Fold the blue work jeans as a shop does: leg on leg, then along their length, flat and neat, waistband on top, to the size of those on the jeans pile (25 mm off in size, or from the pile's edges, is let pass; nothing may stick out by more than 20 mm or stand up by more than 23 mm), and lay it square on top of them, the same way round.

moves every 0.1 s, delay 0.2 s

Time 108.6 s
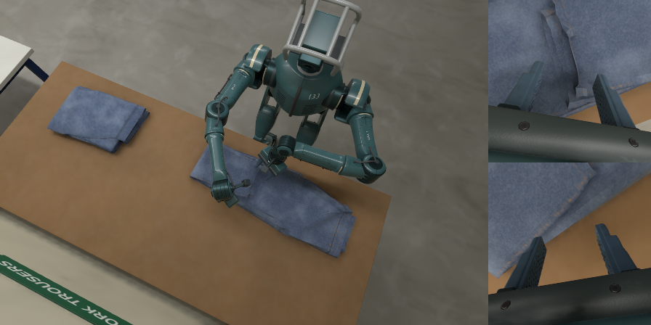C571 R486769308507599514559507419059e474723374 L518769331466592483441493580058e609721320

B513540500
B513539500
B512537500
L500500500 B512535500
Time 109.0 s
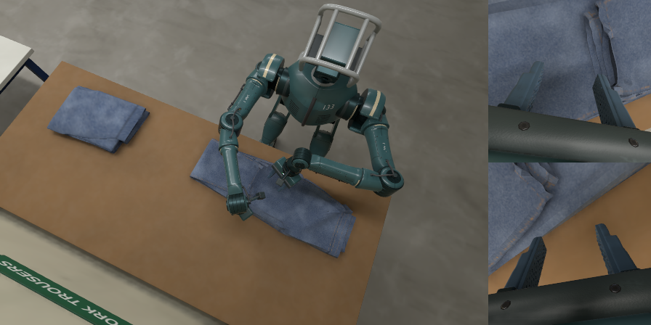C571 R499769296507599514559507419059e487723362 L531769319466592483441493580058e623721308

B511534500
B510532500
B509529500
B509525500
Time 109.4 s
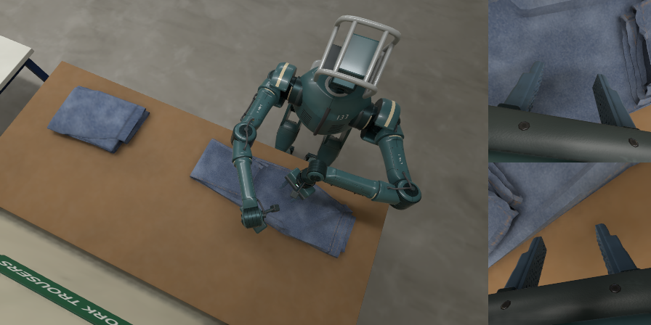C571 R511769285507599514559507419059e499723352 L543769308466592483441493580058e635721298

B508522500
B506518500
B504514500
B503510500
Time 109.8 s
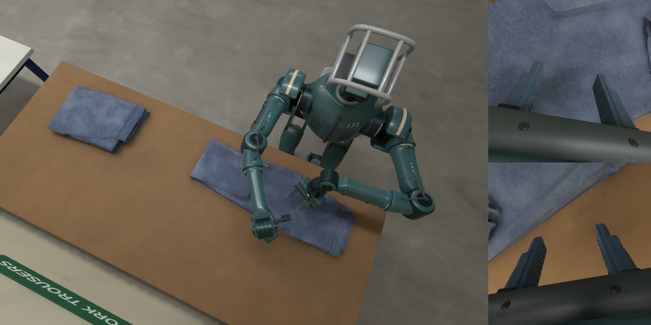C571 R520769277507599514559507419059e508723344 L552769300466592483441493580058e643721290

B502506500
B501502502
B500500511
B500500525
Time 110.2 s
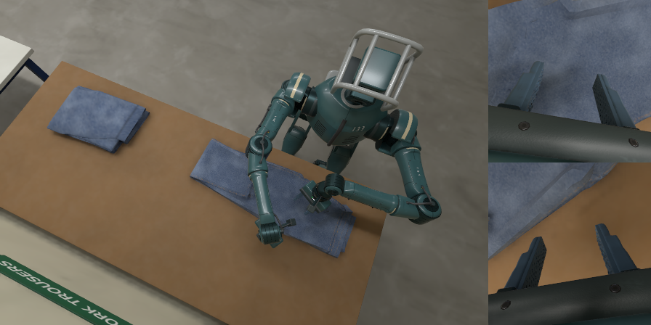C571 R523769274507599514559507419059e511723341 L556769297466592483441493580058e647721287

B500500541
B500500554
B500500564
B500500570
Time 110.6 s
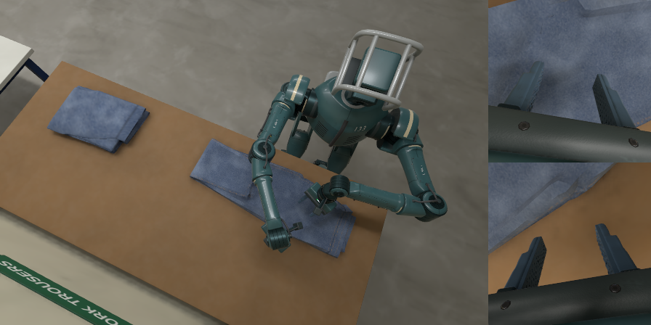C571 R532769269506599514564507423059e515723335 L562769294467592481436493576058e654721290

B500500574
B500500574
B500500571
B500500564
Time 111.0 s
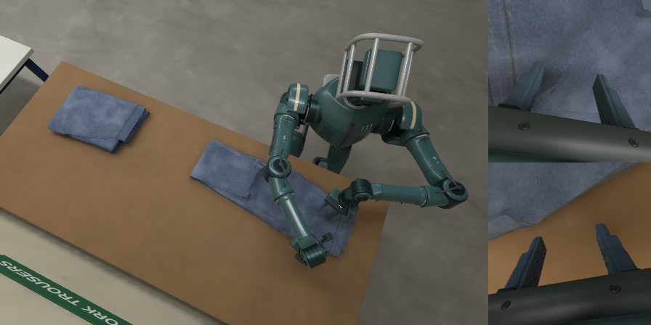C571 R558769257503599515578507438059e529723318 L583769288471592474422493562058e674721302

B500500554
B500500541
B500500527
B500500512
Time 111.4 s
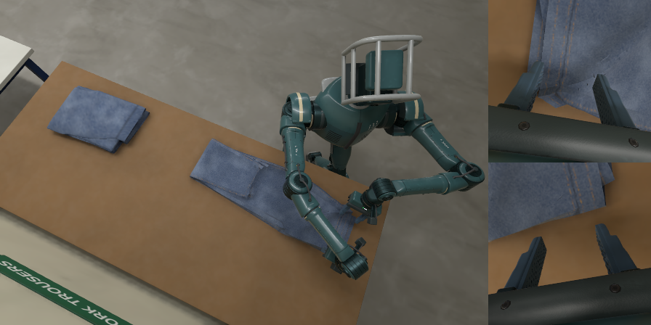C571 R586769251500599516588507453059e546723306 L604769286477592469411493546058e691721317

hold
hold
hold
hold
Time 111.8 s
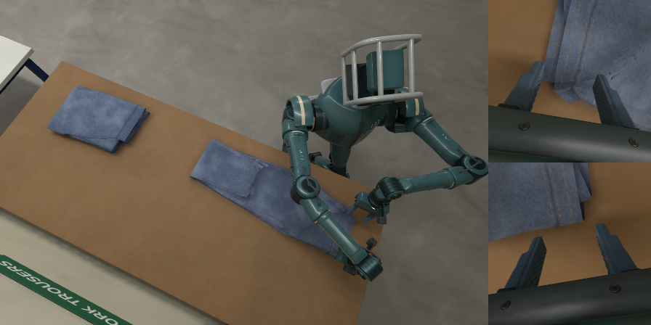C571 R593769250499599516590507458059e550723303 L610769286478592468409493541058e695722321

R502509502501500500503 L501509500500500500503
R504519505501500499500 L502519501
R505526506502500499500 L503527501499500500500
R505526506502500499500 L503528501
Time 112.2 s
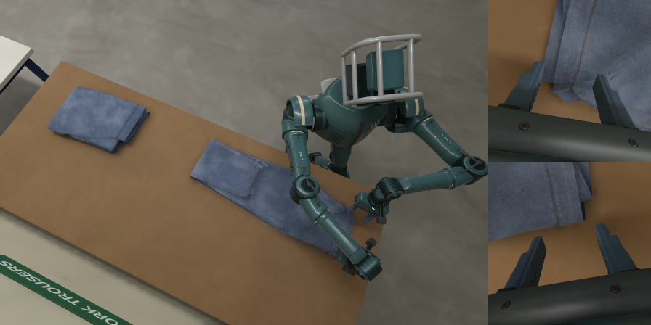C571 R593770251500599516590507458060e550724303 L610770286478592468409493541059e695722321

R506527507502500499500 L503527501499500501500
R506526507502500499500 L504526500499500501500
R506523506502500499500 L503523501
R505519505502500499500 L502521501
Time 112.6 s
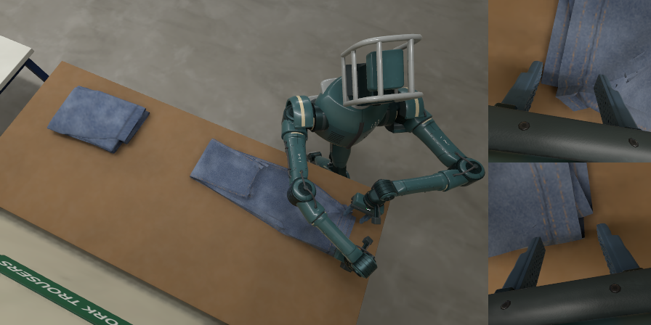C571 R595781253501598519590507458062e548729302 L611782287478592467409493542061e697728321

R504515504 L502516500499500500500
R503512503 L502513500
R502509502 L501509501
R501507501501500499500 L500506501
